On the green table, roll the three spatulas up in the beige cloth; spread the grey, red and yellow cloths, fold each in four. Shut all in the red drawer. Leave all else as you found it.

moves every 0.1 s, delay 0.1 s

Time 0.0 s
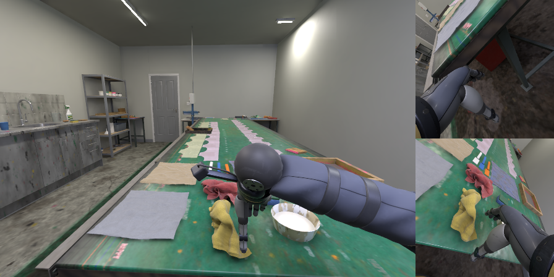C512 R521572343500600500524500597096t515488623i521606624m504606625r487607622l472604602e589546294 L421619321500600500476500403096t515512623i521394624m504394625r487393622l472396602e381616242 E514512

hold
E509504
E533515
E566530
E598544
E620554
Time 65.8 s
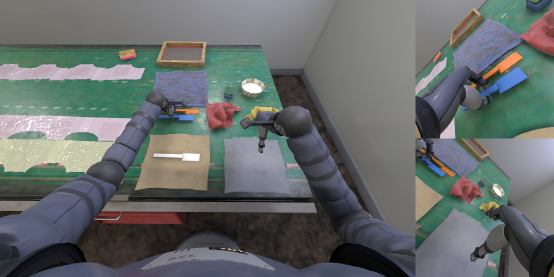C555 R545624342500600500500500600096t515488623i521606624m504606625r487607622l472604602e590620269 L456657398500600500499500400013t515468624i523440625m506440625r490459557l478459552e430611297 E500555

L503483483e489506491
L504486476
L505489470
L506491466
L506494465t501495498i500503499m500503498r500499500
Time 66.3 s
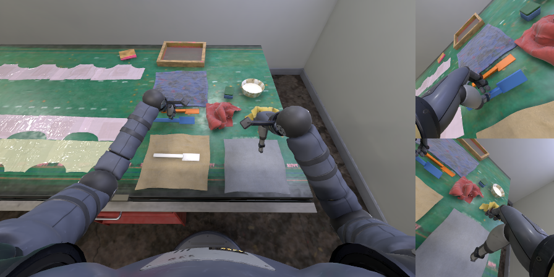C555 R545624342500600500500500600096t515488623i521606624m504606625r487607622l472604602e590620269 L458649387500600500499500400000t516456621i522446623m506446623r490458556l478458551e424615290 E500555

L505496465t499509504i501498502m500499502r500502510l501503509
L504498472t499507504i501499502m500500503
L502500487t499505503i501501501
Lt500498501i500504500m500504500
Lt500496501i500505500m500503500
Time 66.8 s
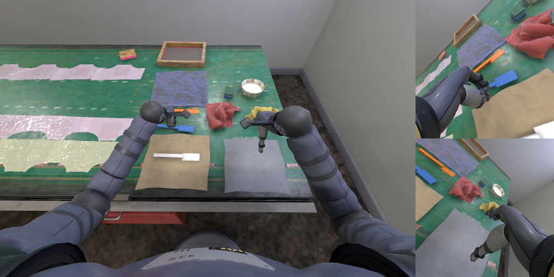C555 R545624343500600500500500600096t515488623i521606624m504606625r487607622l472604602e590620269 L460647372500600500499500400002t515462624i524445625m506446625r490460565l479461559e421621281 E500555

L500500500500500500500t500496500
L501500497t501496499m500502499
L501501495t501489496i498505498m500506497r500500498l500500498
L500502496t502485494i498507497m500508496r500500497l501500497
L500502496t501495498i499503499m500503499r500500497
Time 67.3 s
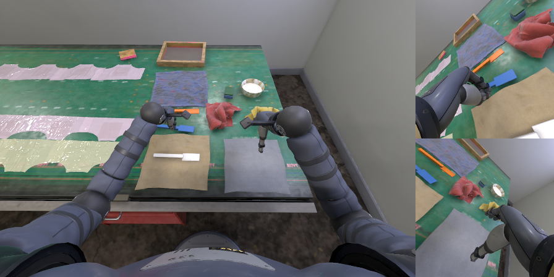C555 R545624343500600500500500600096t515488623i521606624m504606625r487607622l472604602e590620269 L460647371500600500499500400000t515458624i524449625m506450625r490460565l479461559e421621280 E500555

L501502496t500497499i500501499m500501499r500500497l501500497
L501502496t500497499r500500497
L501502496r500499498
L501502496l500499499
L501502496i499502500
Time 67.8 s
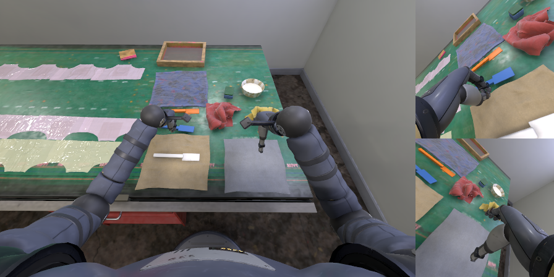C555 R545624343500600500500500600096t515488623i521606624m504606625r487607622l472604602e590620269 L461648369500600500499500400000t515458624i524449625m507450625r490460561l479461555e420622278 E500555

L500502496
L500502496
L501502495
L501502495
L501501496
